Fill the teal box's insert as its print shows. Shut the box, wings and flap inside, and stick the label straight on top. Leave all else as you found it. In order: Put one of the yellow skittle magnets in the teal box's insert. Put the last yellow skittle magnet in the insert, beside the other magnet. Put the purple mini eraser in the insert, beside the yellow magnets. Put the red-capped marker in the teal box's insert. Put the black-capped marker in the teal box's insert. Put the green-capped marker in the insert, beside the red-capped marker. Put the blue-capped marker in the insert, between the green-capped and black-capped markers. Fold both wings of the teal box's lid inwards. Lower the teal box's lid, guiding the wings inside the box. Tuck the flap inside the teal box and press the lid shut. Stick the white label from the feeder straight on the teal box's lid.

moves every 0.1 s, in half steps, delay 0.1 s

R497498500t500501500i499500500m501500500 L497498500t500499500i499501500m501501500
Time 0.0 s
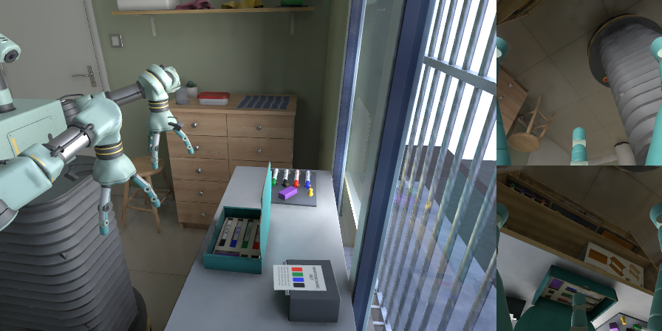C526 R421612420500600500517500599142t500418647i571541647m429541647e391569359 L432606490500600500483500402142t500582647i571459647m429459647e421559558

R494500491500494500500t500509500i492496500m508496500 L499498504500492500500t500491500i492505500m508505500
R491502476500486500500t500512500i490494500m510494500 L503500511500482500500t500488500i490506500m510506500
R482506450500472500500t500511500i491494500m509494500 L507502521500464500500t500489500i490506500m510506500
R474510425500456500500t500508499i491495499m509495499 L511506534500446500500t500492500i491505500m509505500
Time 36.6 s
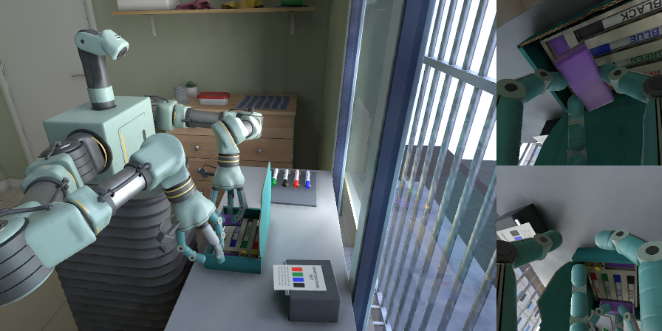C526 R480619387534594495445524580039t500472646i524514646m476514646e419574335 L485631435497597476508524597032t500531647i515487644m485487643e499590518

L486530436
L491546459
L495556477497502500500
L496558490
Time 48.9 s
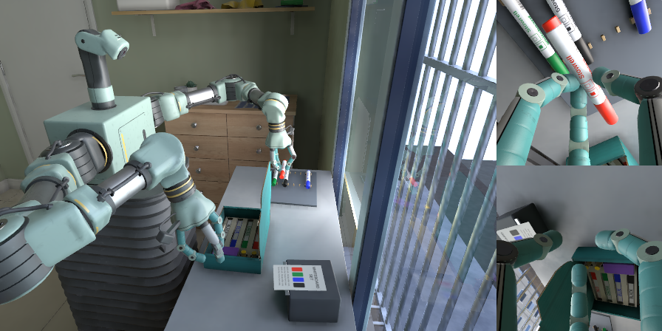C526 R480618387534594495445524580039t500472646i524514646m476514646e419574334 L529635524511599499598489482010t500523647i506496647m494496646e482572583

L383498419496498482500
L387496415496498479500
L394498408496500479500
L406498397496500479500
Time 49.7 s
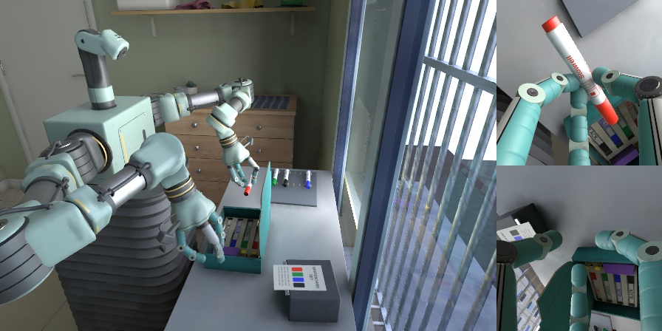C526 R480618387534594495445524580039t500472646i524514646m476514646e419574335 L496635491535594495592465484010t500523647i506496647m494496646e494572562

L473498365495500480500
L477500369495498480500e513486329
L482502375495498480500e497468336
L493508395497500483500e488464364
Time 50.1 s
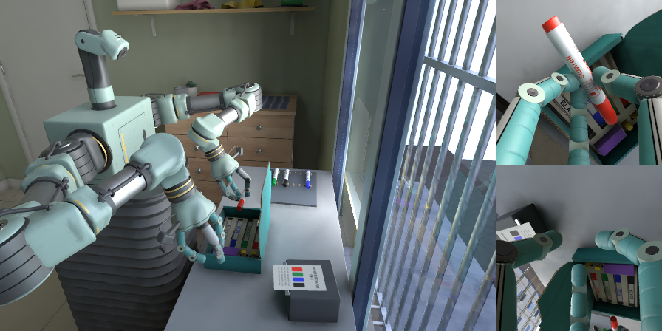C526 R480619387534594495445524580039t500472646i524514646m476514646e419574335 L491635470545589493588455485010t500523647i506496647m494496646e499571534

L507516415497500486500e488474401
L524526441e492498443
L536532457e499516473
L546538470e500518486
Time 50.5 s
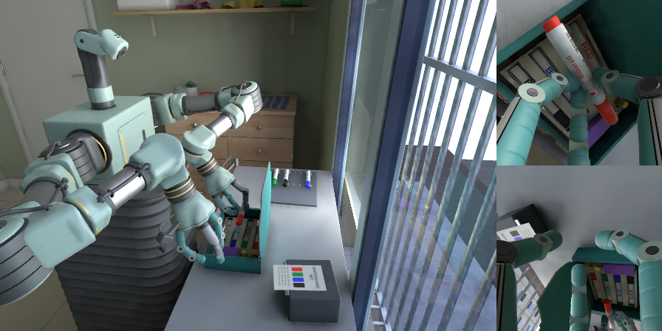C526 R480619387534594495445524580039t500472646i524514646m476514646e419574335 L491637455552585492584448486010t500523647i506496647m494496646e498566515

L548540478e502518493
L544536482e501514496
L536530488e503518500
L523518492e501516499
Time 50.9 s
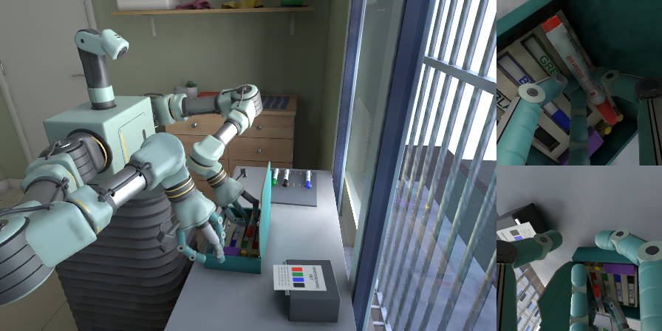C526 R480618387534594495445524580039t500472646i524514646m476514646e419573335 L499643450552585492584447486010t500523647i506496647m494496646e498569513

Le503516503
hold
hold
hold
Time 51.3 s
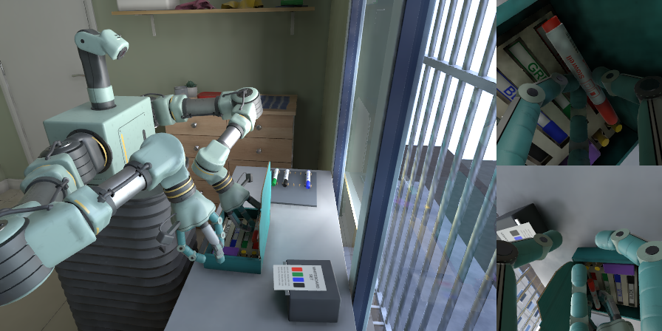C526 R480618387534594495445524580039t500472646i524514646m476514646e419574335 L502647448552585491584447486010t500523647i506496647m494496646e498571513

hold
hold
L499498504
hold
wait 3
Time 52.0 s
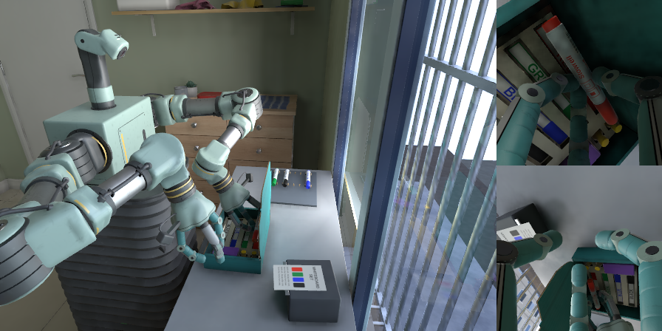C526 R480618387534594495445524580039t500472646i524514646m476514646e419574335 L503647448552585491584447486010t500523647i506496647m494496646e498571513

L494500503
L491502503
L489506503
L491508503
L494510503
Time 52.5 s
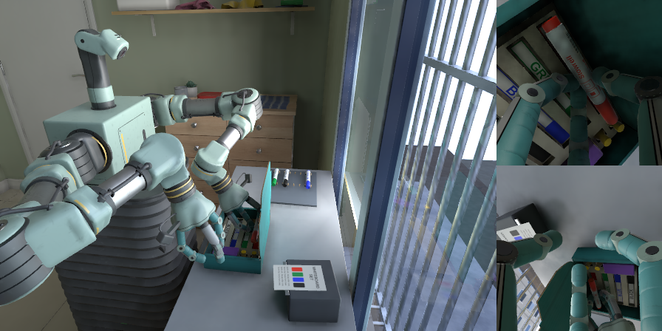C526 R480618387534594495445524580039t500472646i524514646m476514646e419574335 L502647448552585491584447486010t500523647i506496647m494496646e498571513

L497512503
L499508501
hold
hold
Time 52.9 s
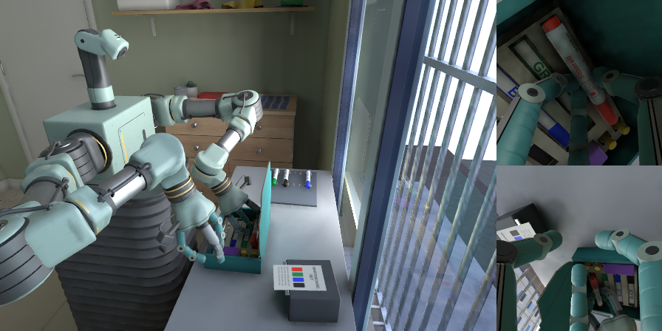C526 R480618387534594495445524580039t500472646i524514646m476514646e419574335 L501650448552585491584447486010t500523647i506496647m494496646e498573512

hold
L496498501i493505496m506504497
L494496503t500495498i499501497m500501498
L493496504t500498499i509496499m491496500
L493494504t500500499i514493500m486493500
L487480504t500501500i515493501m486493501
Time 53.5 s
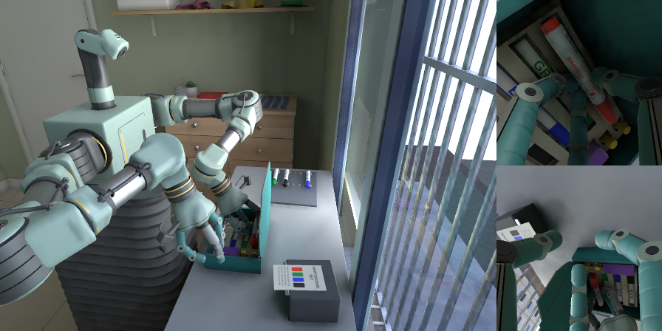C526 R480618387534594495445524580039t500472646i524514646m476514646e419574335 L501650448552585491584447486012t500523647i507494646m492494646e498573512

L477464505m488494501
L469450511501500507500i504498500m495497500
L463446516504500518500m499500500
L466452522505500531500
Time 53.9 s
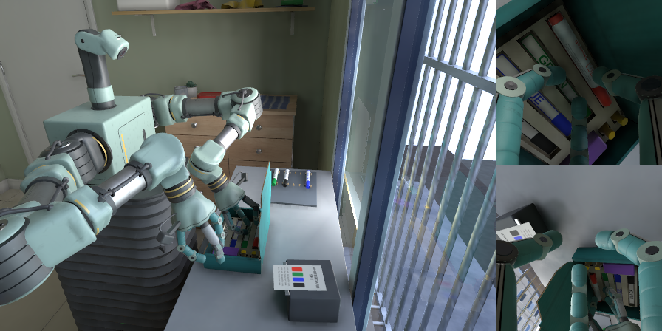C526 R480618387534594495445524580039t500472646i524514646m476514646e419574335 L498646449552585491584447486033t500524647i521488647m478487647e498570512

L471462522506500541500t500499500i499500500
L476470524508500548500
L478472527508500551500m501500500
L480474531506500552500
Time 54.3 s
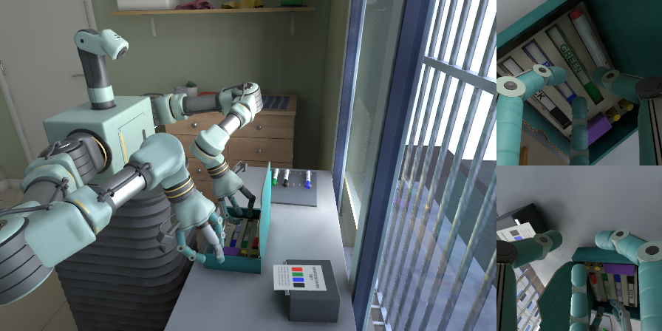C526 R480618387534594495445524580039t500472646i524514646m476514646e419574335 L493640452538592494591462485032t500524647i521488646m479488646e499568519

L482474539508500551500t500503500i503499500m498499500
L493476565506500541500
L503476592504500530500t500503500m498499500
L514480618503500517500
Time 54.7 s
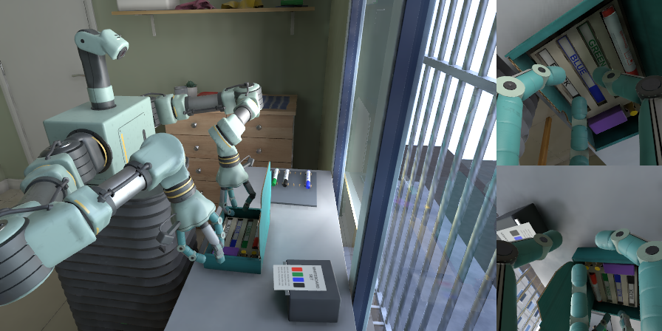C526 R480619387534594495445524580039t500472646i524514646m476514646e419574335 L490636458508600499598492484034t500525647i522487646m478488646e499569527

L522484635
L530488643
L539492644500502500500
L549496639
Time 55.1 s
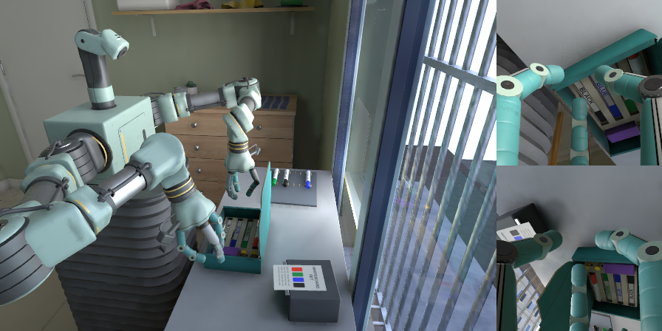C526 R480618387534594495445524580039t500472646i524514646m476514646e419574335 L493633478500600500599500484037t500526647i523487646m477487647e497568548

L560500634
L573506627
L583510623
L591514618
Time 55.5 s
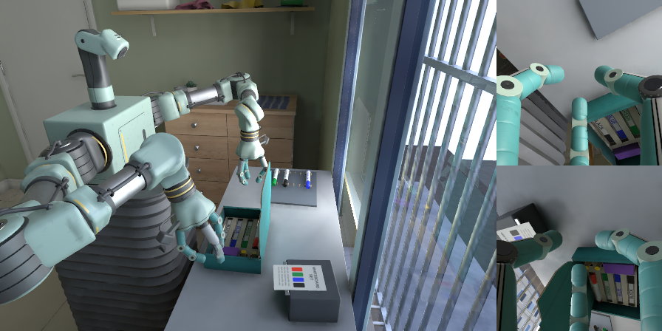C526 R480618387534594495445524580039t500472646i524514646m476514646e419574334 L500633497500600499598500483037t500526647i523487646m477487647e490567569

L594514615
L597516612501502499500
L596516611
L590516605
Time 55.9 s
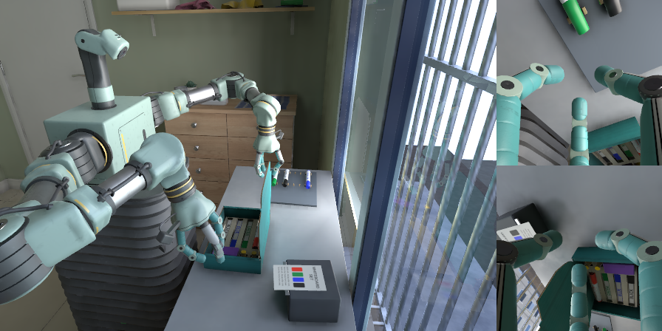C526 R480618387534594495445524580039t500472646i524514646m476514646e419574334 L515636516500600500598500483037t500526647i523487646m477487647e484569580

L582514596
L565510576
L549506556
L526502533
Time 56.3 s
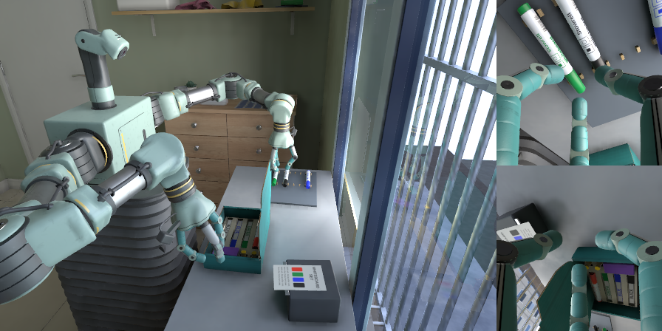C526 R480618387534594495445524580039t500472646i524514646m476514646e419574334 L531639534500600500598500482037t500526647i523487646m477487647e482570583

L511500517500500500500
hold
hold
hold
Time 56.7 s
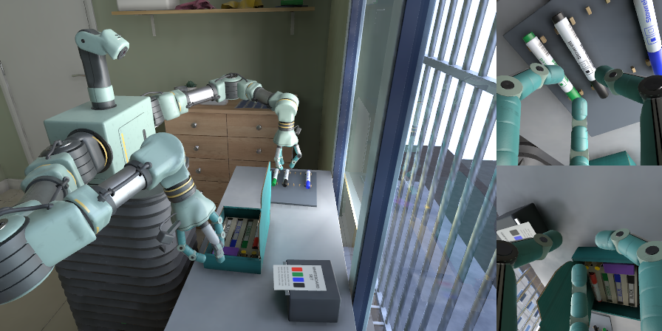C526 R480618387534594495445524580039t500472646i524514646m476514646e419574335 L535639538500600500598500482037t500526647i523487646m477487647e481571584

hold
hold
L499498499
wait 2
L499510499
L499524499
L499538499
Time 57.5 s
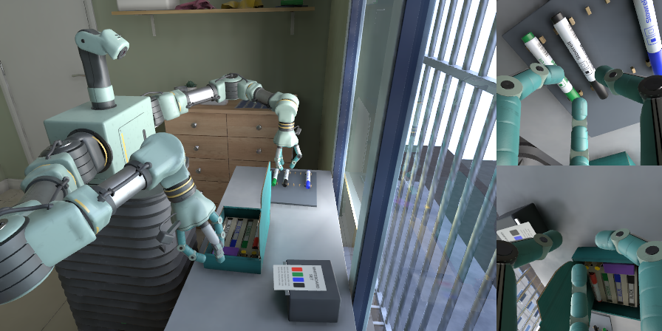C526 R480618387534594495445524580039t500472646i524514646m476514646e419574335 L535640538500600500598500482037t500526647i523487646m477487647e482571583

L500546500
L499544501
L499538501
L497530500
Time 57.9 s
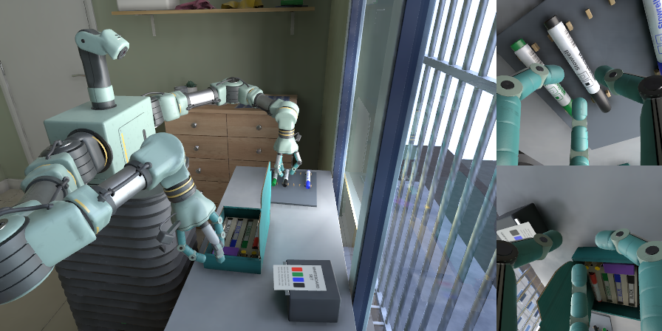C526 R480618387534594495445524580039t500472646i524514646m476514646e419574335 L535647538500600500598500482037t500526647i523487646m477487647e482575583

L497524500
L497516500
hold
hold
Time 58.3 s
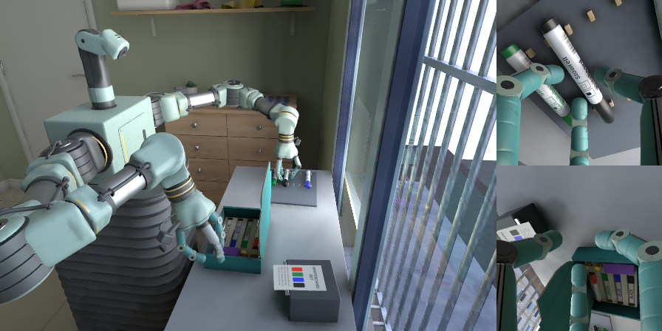C526 R480618387534594495445524580039t500472646i524514646m476514646e419574335 L535652538500600500598500482037t500526647i523487646m477487647e483577583

Lt500496500i497502500m504502500
Lt500495500i496502500
Lt500495500i496502500m504502500
Lt500495500i496502500m504502500
